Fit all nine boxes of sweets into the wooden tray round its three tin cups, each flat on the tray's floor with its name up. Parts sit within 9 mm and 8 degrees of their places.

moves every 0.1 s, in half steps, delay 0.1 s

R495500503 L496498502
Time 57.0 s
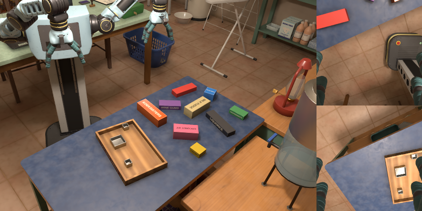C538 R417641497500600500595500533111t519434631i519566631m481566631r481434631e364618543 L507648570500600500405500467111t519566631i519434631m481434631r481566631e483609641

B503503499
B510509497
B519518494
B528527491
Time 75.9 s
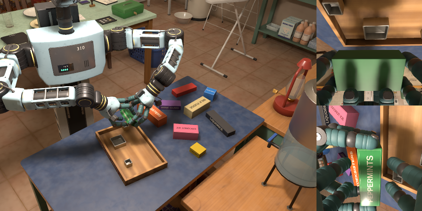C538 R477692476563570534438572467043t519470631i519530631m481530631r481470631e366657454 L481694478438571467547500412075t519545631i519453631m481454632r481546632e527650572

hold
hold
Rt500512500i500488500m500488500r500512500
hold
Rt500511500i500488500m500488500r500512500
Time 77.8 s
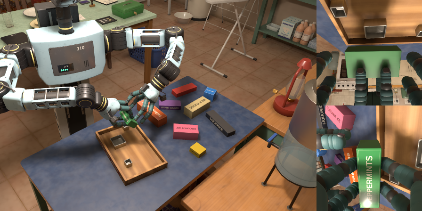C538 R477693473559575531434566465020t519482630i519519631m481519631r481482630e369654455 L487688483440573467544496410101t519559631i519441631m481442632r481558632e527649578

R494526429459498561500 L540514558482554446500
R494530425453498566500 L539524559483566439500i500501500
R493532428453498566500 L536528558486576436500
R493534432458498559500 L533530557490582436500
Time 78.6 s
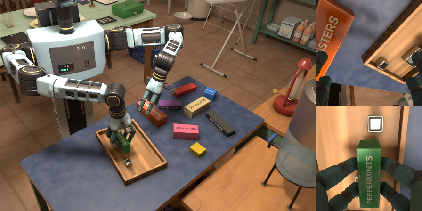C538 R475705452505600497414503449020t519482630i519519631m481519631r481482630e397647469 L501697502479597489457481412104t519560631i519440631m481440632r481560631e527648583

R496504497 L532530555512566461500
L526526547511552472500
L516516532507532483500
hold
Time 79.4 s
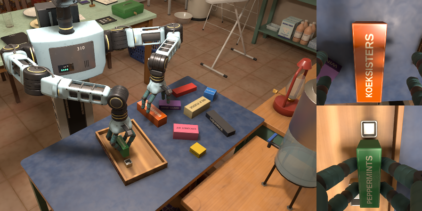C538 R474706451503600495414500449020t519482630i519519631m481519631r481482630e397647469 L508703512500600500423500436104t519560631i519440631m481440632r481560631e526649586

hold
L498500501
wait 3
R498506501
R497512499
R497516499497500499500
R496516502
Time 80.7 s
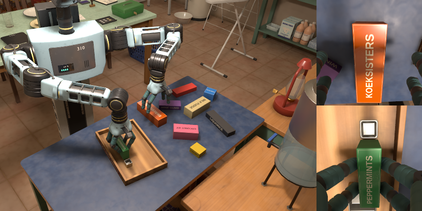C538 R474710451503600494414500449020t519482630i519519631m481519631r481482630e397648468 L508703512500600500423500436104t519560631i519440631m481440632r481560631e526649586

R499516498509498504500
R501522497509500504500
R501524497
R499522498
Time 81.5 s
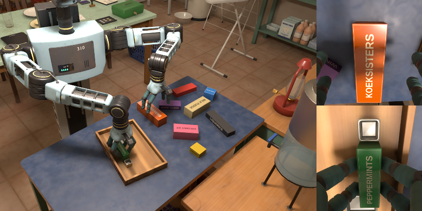C538 R474715451500600500414500448020t519482630i519519631m481519631r481482630e400653471 L508703512500600500423500436104t519560631i519440631m481440632r481560631e526649586

hold
hold
Rt500505498i500491497m500491497r500509497 L496516502t500489500i500511500m500511500r500488500
R496498502t500500501i500501500m500501500r500500501 L496536500
Rt500498500i500502500m500502500r500498500 L496556500502500499500t500489499i500511499m500510499r500488500
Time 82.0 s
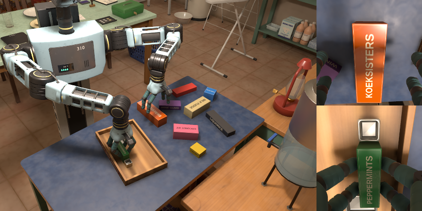C538 R474715451500600500414500448021t519481630i519519631m481519631r481482630e400653471 L508704512500600500423500436093t519554632i519445632m481445632r481555631e526650586

R496494502t500496500i500504500m500504500r500496500 L496566500t500497499i500503499m500503499r500495500
R496482502t500493500i500506500m500506500r500493500 L498562501t500497500i500504500m500503500r500497500
R496466500i500506500m500506500 L496548502t500497500i500503500m500503500r500496500
R487446500500498500500i500504500m500504500 L497528504t500493500i500510500m500510500r500490500
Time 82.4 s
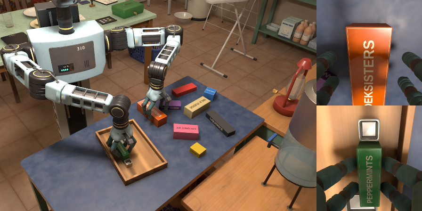C538 R474714451500600500414500448032t519476631i519524631m481524631r481476631e400651471 L508715512500600501423501436079t519547631i519452631m481451631r481547631e527652585

R472434498500496500500 Lt500498500i500503500m500503500r500497500
R442436496500490500500 Lt500501500i500499500m500500499r500502500
R412444490500484500500t500499500r500499500 Li500496500m500497500
R398456488501480502500 Lm500498500
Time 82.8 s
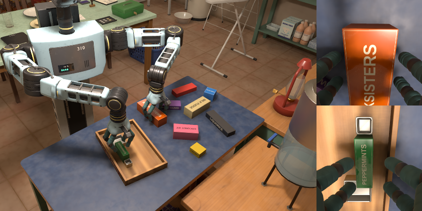C538 R469704450500600499416500445037t519474631i519527631m481527631r481474631e391645465 L508717512500600501423500436072t519545631i519456631m481455631r481543631e527652585

R399468490501480502500 Lt500501500r500502500
R416478493501486502500e422480470
R435484495501490502500e441484480 L498500501
R459492498e466490490
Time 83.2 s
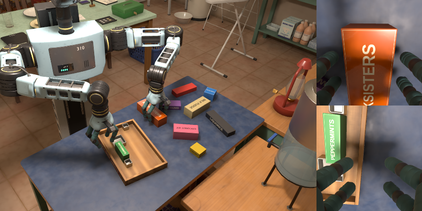C538 R454698448500600499422500437038t519473631i519527631m481527631r481473631e377641459 L508717512500600501423500436075t519546631i519454631m481454631r481546631e527652585

R478496500
hold
hold
hold
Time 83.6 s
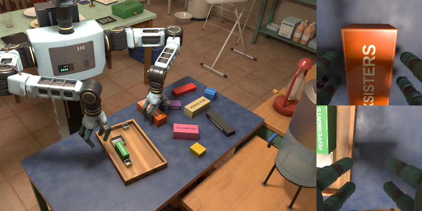C538 R451698448500600500423499436038t519473631i519527631m481527631r481473631e375640458 L508717512500600501423500436075t519546631i519454631m481454631r481546631e527652585

Lt500494500i500506500m500506500r500495500
Lt500488500i500512500m500512500r500489500
L498496501t500488500i500512500m500512500r500488500
Lt500490500i500511500m500511500r500489500
Lt500495500i500505500m500505500r500495500
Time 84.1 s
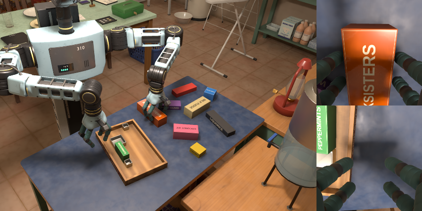C538 R451698448499600500423499436038t519473631i519527631m481527631r481473631e375640458 L508717512500600501423500436054t519535631i519464631m481464631r481536631e527652585

Lt500499500i500501500m500501500r500499500
Lt500495499i500508499m500508499r500492499
Lt500490498i500516497m500516497r500484497
L498496501t500486497i500522495m500522495r500479495
L498478501m500520495
L497456499
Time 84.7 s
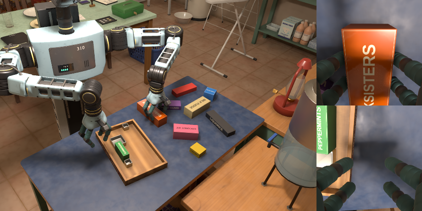C538 R451698448499600500423499436038t519473631i519527631m481527631r481473631e375640458 L508716512500600501423500436048t519532631i519468631m481468631r481532631e527652585

L495424489
L489402474
L480404434500504500500e498456425
L474424394500506500500
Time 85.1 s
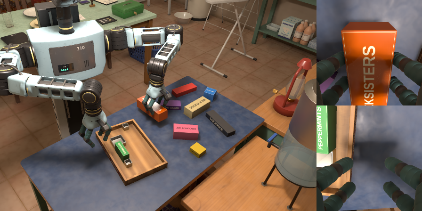C538 R451698448499600500423499436038t519473631i519527631m481527631r481473631e375640458 L507703508500600500423500437048t519532631i519468631m481468631r481532631e527648581

L468452364500508500500
L465476350500510500500
L462490344500510500500
R496498502 L461496343497512499500
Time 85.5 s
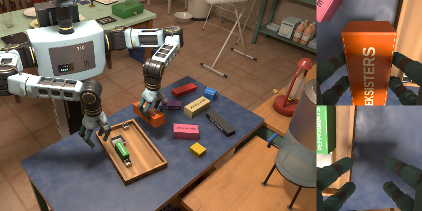C538 R451698448499600500423499436038t519473631i519527631m481527631r481473631e375640458 L502697484500600501419501441048t519532631i519468631m481468631r481532631e523643557

L459498342497512499500
L459500342497510499500
L462502349497508499500
L466506361497508499500
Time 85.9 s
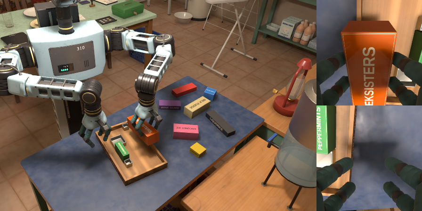C538 R450698448499600500423499436038t519473631i519527631m481527631r481473631e374640458 L496697458500600502416501446048t519532631i519468631m481468631r481532631e509643533

L473514388
L478518421
L487514455
L495508480
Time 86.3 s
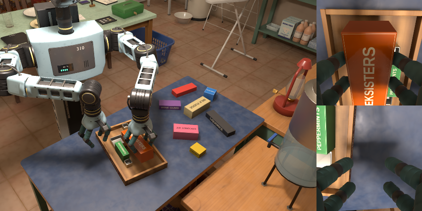C538 R450698448500600500423499436038t519473631i519527631m481527631r481473631e374640458 L492700442500600501415500448048t519532631i519468631m481468631r481532631e492647518

hold
hold
hold
hold
L498482505
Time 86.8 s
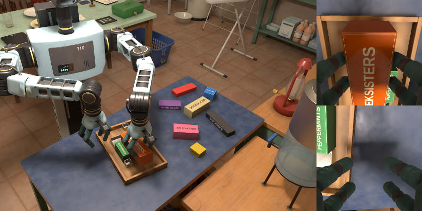C538 R450698448500600500423499436038t519473631i519527631m481527631r481473631e374640458 L493700441500600501415500448048t519532631i519468631m481468631r481532631e490647517

L502464508
L515450521501498502500
L536448540504494503500
L562458565506486504500
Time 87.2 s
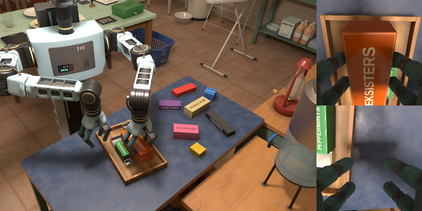C538 R450698448500600500423500436038t519473631i519527631m481527631r481473631e374640458 L494695442500600501415500447048t519532631i519468631m481468631r481532631e493644519

L584472583508480507500
L597486595511476508500
L601498599513474507500e571494570
L594510594513476507500
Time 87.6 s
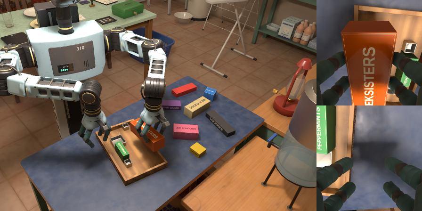C538 R450698448500600500423499436038t519473631i519527631m481527631r481473631e374640458 L507691455496600505421500438048t519532631i519468631m481468631r481532631e507642531

L581520582510480506500
L558530563509486504500
L539534541
L518526522
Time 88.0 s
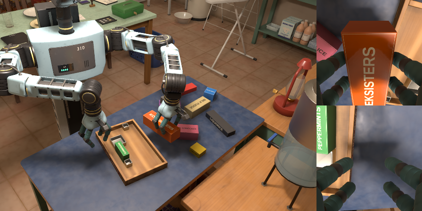C538 R451698448500600500423499436038t519473631i519527631m481527631r481473631e374640458 L520695467492599509428501430048t519532631i519468631m481468631r481532631e514644539

hold
hold
L497498504
hold
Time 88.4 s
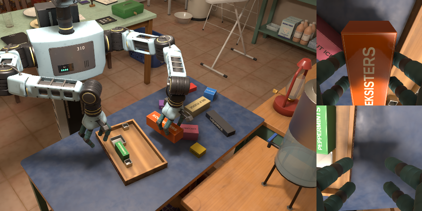C538 R450698448500600500423499436038t519473631i519527631m481527631r481473631e374640458 L522698469492599510429502430048t519532631i519468631m481468631r481532631e515645540

hold
B500500495
B500500482
B500500464
B500500449
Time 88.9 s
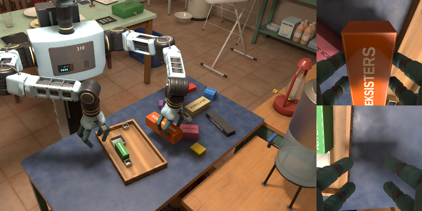C538 R446698446499600500421499439038t519473631i519527631m481527631r481473631e369640459 L519698465492599510426501432048t519532631i519468631m481468631r481532631e513645533

B500499441
B500499442
B499499449
B499500463
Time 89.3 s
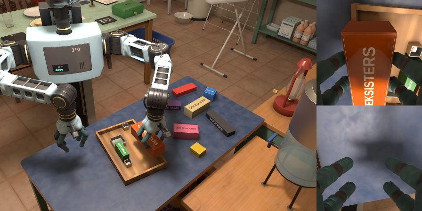C538 R424698439500600500412500453038t519473631i519527631m481527631r481473631e350640466 L499698445495599512416502446048t519532631i519468631m481468631r481532631e506645514

B500500481
hold
hold
hold
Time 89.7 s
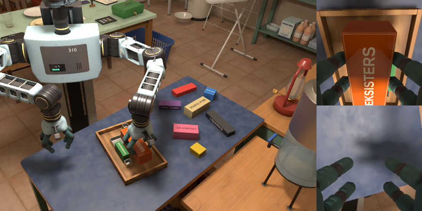C538 R418698438500600500409499458038t519473631i519527631m481527631r481473631e347640468 L493698440495599512413502451048t519532631i519468631m481468631r481532631e504645511

hold
L498506505
L498518505500498500500
L499528507
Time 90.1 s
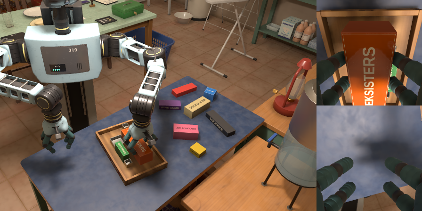C538 R418698438499600500409499458038t519473631i519527631m481527631r481473631e347640468 L493698441495599512413502451048t519532631i519468631m481468631r481532631e504645511

L498532505
L497532504504500503500
L497532504506500504500
L497528504
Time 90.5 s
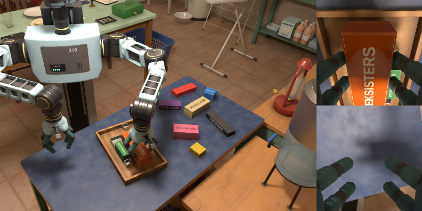C538 R418698438499600500409499458038t519473631i519527631m481527631r481473631e347640468 L493704441494599513413501450048t519532631i519468631m481468631r481532631e504648510

L499522503
L500512500
L503506496
L501504497499500498500
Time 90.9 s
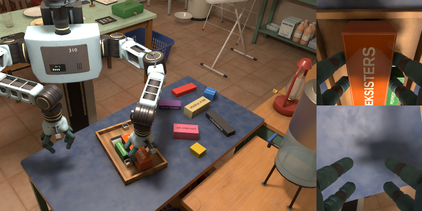C538 R418698438499600500409499458038t519473631i519527631m481527631r481473631e347640468 L493708441493599514413501450048t519532631i519468631m481468631r481532631e503649509

L497506499497500499500
L496514502496500497500
L496520502495500498500
L496522502
